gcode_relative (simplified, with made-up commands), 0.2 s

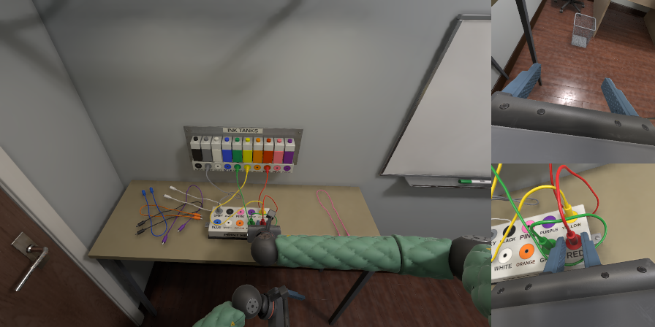R 674 -39 919, 82 0 -57, 0 -100 0, 26. L 404 -168 812, 0 -87 -50, -100 0 0, 99. Base. Camera 146 3 1672, 76 3 -65, 4 -100 0

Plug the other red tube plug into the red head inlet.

T1 G91 G1 X-0.4 Y-0.6 Z0.4 A0.2 B-0.4 C0.1 S25.5
T2 G91 G1 X-0.5 Y0.0 Z0.3
